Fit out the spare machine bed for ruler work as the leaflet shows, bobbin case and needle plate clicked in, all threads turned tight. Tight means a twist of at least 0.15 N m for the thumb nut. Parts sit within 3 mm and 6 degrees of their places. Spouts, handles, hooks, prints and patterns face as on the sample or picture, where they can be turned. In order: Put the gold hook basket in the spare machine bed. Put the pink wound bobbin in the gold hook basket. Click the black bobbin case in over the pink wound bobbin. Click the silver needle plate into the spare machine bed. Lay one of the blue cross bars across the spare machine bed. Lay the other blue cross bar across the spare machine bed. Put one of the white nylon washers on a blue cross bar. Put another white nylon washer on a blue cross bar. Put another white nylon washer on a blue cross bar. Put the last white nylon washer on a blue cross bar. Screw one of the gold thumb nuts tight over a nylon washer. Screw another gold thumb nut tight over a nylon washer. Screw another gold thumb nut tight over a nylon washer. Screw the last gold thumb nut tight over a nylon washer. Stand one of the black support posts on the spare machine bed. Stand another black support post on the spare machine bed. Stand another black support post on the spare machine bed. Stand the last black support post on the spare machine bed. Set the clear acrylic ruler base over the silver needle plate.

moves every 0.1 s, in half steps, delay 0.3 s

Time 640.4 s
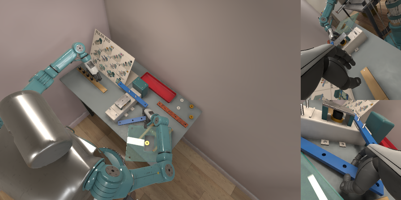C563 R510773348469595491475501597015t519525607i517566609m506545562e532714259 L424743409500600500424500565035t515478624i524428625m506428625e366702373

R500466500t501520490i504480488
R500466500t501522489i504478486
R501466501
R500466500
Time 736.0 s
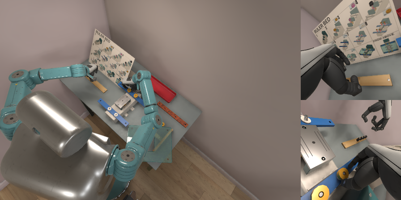C563 R480752395500600500407500536022t510518624i515569625m507543574e519713321 L425739410500600500481500402021t517478606i517428607m506457574e348693367

Rt505508499
hold
R500500500t499500500
Rt498499500
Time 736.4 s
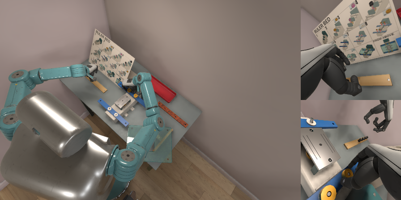C563 R482752393500600500407500536017t517524624i515570625m507543574e522713319 L424739410500600500481500402021t517478606i517428607m506457574e348693367

Rt497498500i500498500
R500502500i500496500
hold
R500502500i500496500
Rt500503500
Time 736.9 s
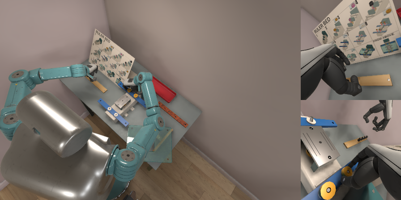C563 R483752393500600500407500536016t516525624i515570625m507543574e522713319 L424739410500600500481500402021t517478606i517428607m506457574e348693367

Rt501513497i502488496m500500498
Rt502524493i504478492m500500497
Rt502526491i504475490m500500497
R502500499500508500500t503526491i504474490m500500497
R500500497500520500500t503527490i504472488m500500497
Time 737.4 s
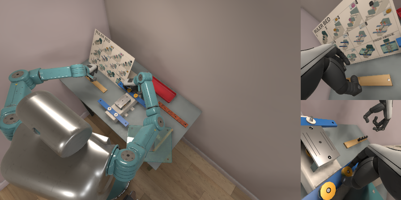C563 R483752393500600500407500536013t515526624i515566625m507543574e522713319 L424739410500600500481500402021t517478606i517428607m506457574e348693367

R499500498500528500500t504529489i505471487m500500497
R498500497500530500500m500500497
R499500496500532500500t506529489m500500497
R500500500500532500500t508526491i505475490m500500497
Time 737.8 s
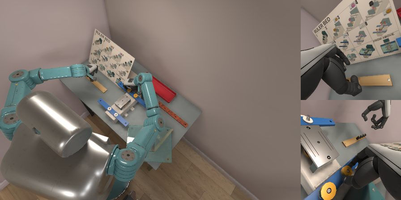C563 R483753393500600500409500542010t514529623i518565625m507543570e523714318 L424739410500600500481500402021t517478606i517428607m506457574e348693367

R500500500500532500500t509529489i505472488m500500497
R499500498500532500500t510529489m500500497
R496500495498532501500i498471487m500501498
R498500497500532500500t512529489i501472488
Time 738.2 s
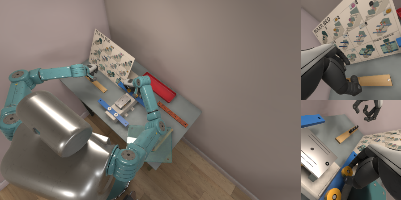C563 R483753393500600500421500561010t511529623i518564625m507543566e525718314 L424739410500600500481500402021t517478606i517428607m506457574e348693367

R499500498500532500500
R499500498500532500500t514530488i505473489m500501499
R499500498500528500500
R499500498500520500500
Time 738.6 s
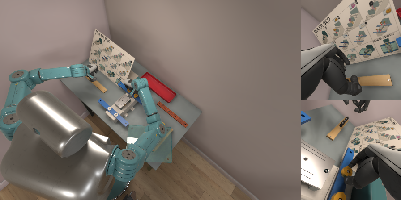C563 R483753393500600500437500578009t509529623i515563624m507544563e525720311 L424739410500600500481500402021t517478606i517428607m506457574e348693367

R499500498500514500500
R499500498500512500500
R500500500500512500500t514529488
R500500500500512500500
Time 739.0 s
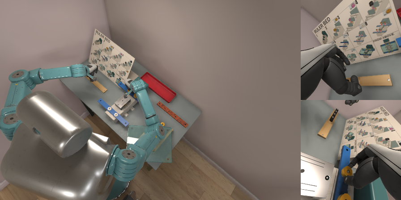C563 R483753393500600500453500588010t511529623i516564625m507545563e525723309 L424739410500600500481500402021t517478606i517428607m506457574e348693367

R500500500500500500500
hold
hold
hold
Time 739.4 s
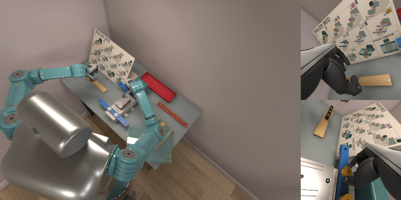C563 R483753393500600501460499592010t512529623i517564625m507545562e524723309 L424739410500600500481500402021t517478606i517428607m506457574e348693367

hold
Rt513528489i504474489
Rt507514496i501487496
Rt499500500i501500500
Rt499499500i501501500
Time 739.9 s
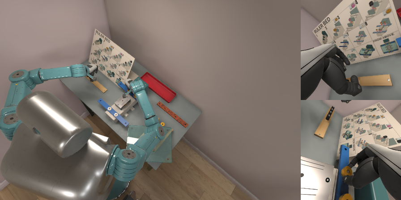C563 R483753393500600500458499591010t513529624i517564625m507545562e524723309 L424739410500600500481500402021t517478606i517428607m506457574e348693367

Rt500499500i501502500
Rt501499500i501502500
Rt501497500i501503500
Rt502491500i500508500m500499505
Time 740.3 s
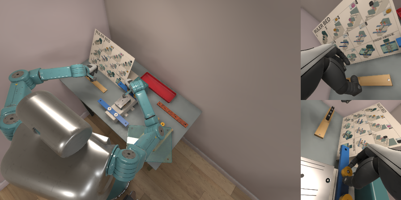C563 R483752393500600500458499591014t512526624i516566625m507545562e524723309 L424739410500600500481500402021t517478606i517428607m506457574e348693367

Rt502493500i499507500m500498507
Rm500499508
Rt501499500m499500506
R500490500m499500505
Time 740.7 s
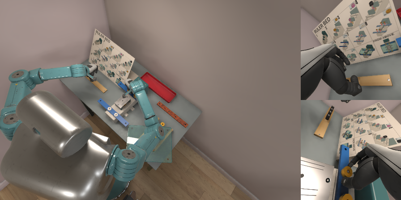C563 R483753393500600500458499591021t514521624i517571625m507544565e524723309 L424739410500600500481500402021t517478606i517428607m506457574e348693367

R500474500i499500500
R508464491500494500500m500500502
R523462478500484500500
R545470460500474500500
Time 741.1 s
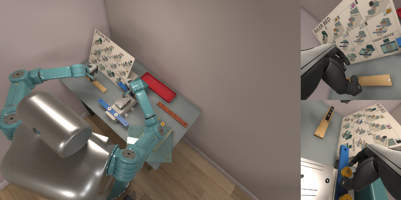C563 R483750393500600500458500591025t515519624i516574625m506543573e524723310 L424739410500600500481500402021t517478606i517428607m506457574e348693367

R563482444500466500500
R575496433498462501500
R578504428498462501500
R578510428500462500500
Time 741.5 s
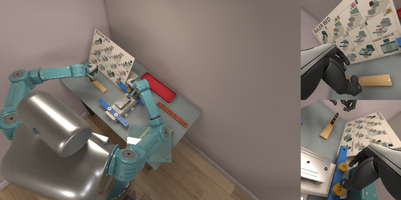C563 R489744387500600501446499584025t515519624i515574625m506543574e530720307 L424739410500600500481500402021t517478606i517428607m506457574e348693367

R580514429499460498500
R580518429497460500500
R577520429497460500500
R577524429500460500500
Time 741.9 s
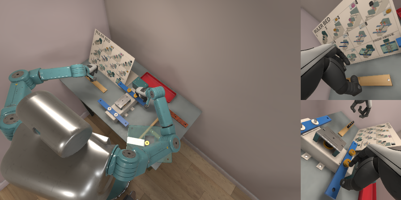C563 R508746370500600501423500563025t515519624i515574625m506543574e545717291 L424739410500600500481500402021t517478606i517428607m506457574e348693367

R576526432500460500500
R576530432499462498500
R575534433499462498500
R568538438499462498500
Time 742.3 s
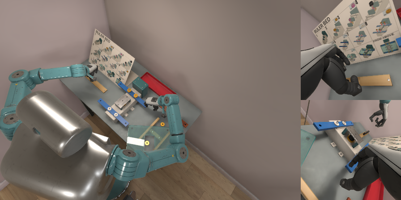C563 R522750357500600501409499542025t515519624i515574625m506543574e551714282 L424739410500600500481500402021t517478606i517428607m506457574e348693367

R559540445499466498500
R544540458499472498500
R528538474500478500500
R513528488500486500500
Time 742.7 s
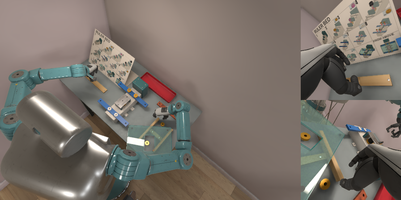C563 R538758342500600500401500513025t515519624i515574625m506543574e555711273 L424739410500600500481500402021t517478606i517428607m506457574e348693367

hold
R500502500
hold
hold
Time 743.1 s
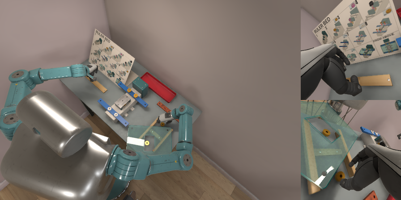C563 R542764338500600501400500502025t515519624i515574625m506543574e555711273 L424739410500600500481500402021t517478606i517428607m506457574e348693367

R502514503497500500500
R504528505
R502534503
R501532502
R500528500
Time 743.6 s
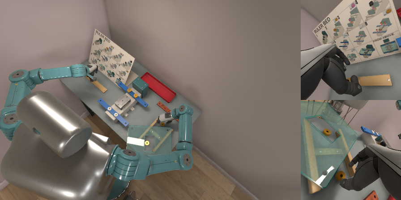C563 R543765338500600500400500502025t515519624i515574625m506543574e555712273 L424739410500600500481500402021t517478606i517428607m506457574e348693367

R501520502
R500510500
hold
R500500500
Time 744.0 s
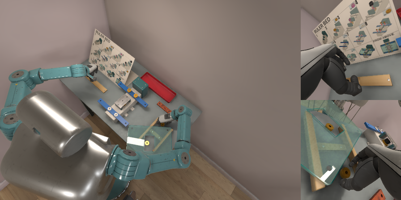C563 R543772339500600499400500502025t515519624i515574625m506543574e553714275 L424739410500600500481500402021t517478606i517428607m506457574e348693367

hold
hold
Rt500504500i500496500
hold
Rt500504500i500496500
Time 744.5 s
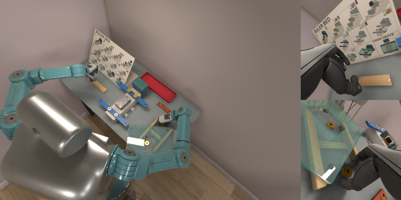C563 R543773339500600499400500502025t515519624i515574625m506543574e553715275 L424739410500600500481500402021t517478606i517428607m506457574e348693367

Rt500503500i500496500
Rt500503500i500496500
Rt500503500i500496500
Rt500503500i500496500
Rt500503500i500496500
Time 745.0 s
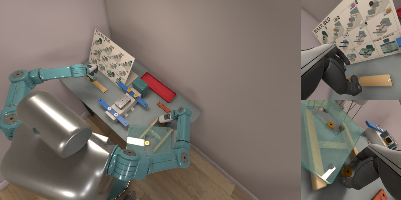C563 R543773339500600499400500502017t515524624i515569625m506543574e553715275 L424739410500600500481500402021t517478606i517428607m506457574e348693367

Rt500503500i500496500
Rt500501500i500498500
Rt501506499i501494498m500500498
Rt501511497i502489496m500500497
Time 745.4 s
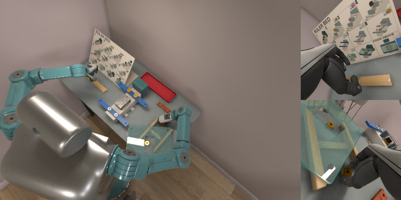C563 R543772339500600499400500502014t515526624i515566626m506543574e553715275 L424739410500600500481500402021t517478606i517428607m506457574e348693367

R500492500t501512497i502489497m500500497
R500474500t501513497i501489497m500500497
R493450508m500500497
R481430521m500500497
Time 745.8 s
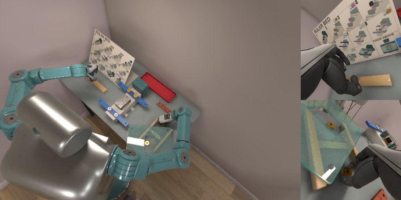C563 R543772339500600499400500502012t515527624i516564625m506543572e553715275 L424739410500600500481500402021t517478606i517428607m506457574e348693367

R462422536m500500497
R442428543
R425438543m500500497
R412446539
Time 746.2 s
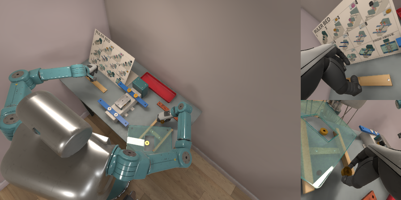C563 R540761342500600499400500502011t515527624i515564625m506543568e554712276 L424739410500600500481500402021t517478606i517428607m506457574e348693367

R402456532501498502500m500500497
R398464523
R395472515
R393478509m500501499
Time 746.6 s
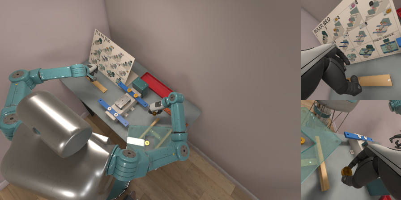C563 R524748350501600499400501502011t515527624i515564625m506544565e552712284 L424739410500600500481500402021t517478606i517428607m506457574e348693367

R391482503
R389486497
R390492492
R392496488
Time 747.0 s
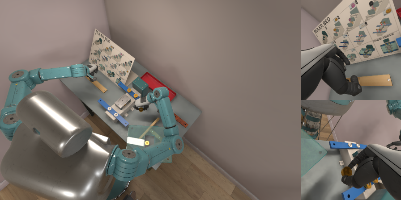C563 R501743354500600500400500501012t515527624i515564625m506544563e546715292 L424739410500600500481500402021t517478606i517428607m506457574e348693367

R397502484
R404510481
R425520483
R453528487
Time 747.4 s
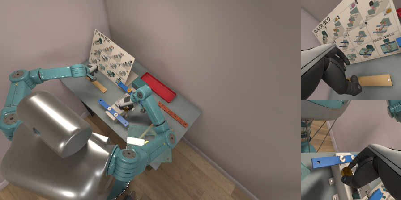C563 R478741352500600500400500501012t515527624i515564625m506544563e538720299 L424739410500600500481500402021t517478606i517428607m506457574e348693367

R480526493
R493512498
hold
R500500500
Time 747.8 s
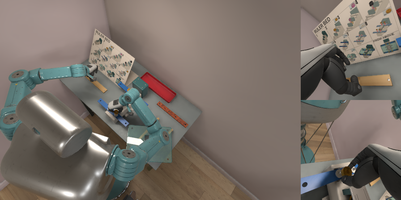C563 R464746348500600500400500501012t515527624i515564625m506544563e531725301 L424739410500600500481500402021t517478606i517428607m506457574e348693367

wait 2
R500504497
R498508494500502500500
R498510497
R499510498
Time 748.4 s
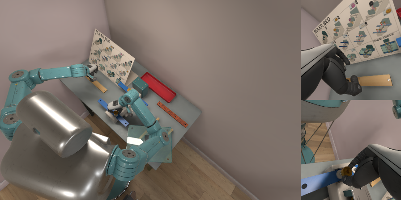C563 R464747348500600500400500501012t515527624i515564625m506544563e530725301 L424739410500600500481500402021t517478606i517428607m506457574e348693367

R500512500
R500512500
R500512500
R500510500
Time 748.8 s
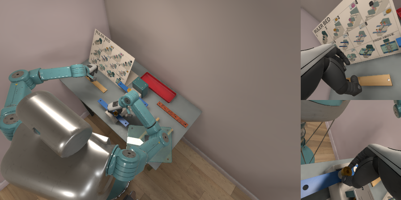C563 R464749347500600500400500502012t515527624i515564625m506544563e530726300 L424739410500600500481500402021t517478606i517428607m506457574e348693367

R500508500
hold
R500500500
hold
